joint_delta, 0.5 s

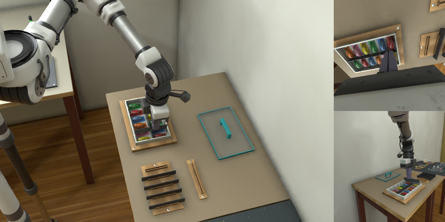R joints -57 102 110 131 90 69 116, 581 -26 61, -6 0 -100, -13 -99 0, 1. Torso joints 642. Base. Camera 303 -786 1071, 25 60 -76, 93 -38 0

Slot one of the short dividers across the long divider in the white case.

R496500504494498501511499 B500500500
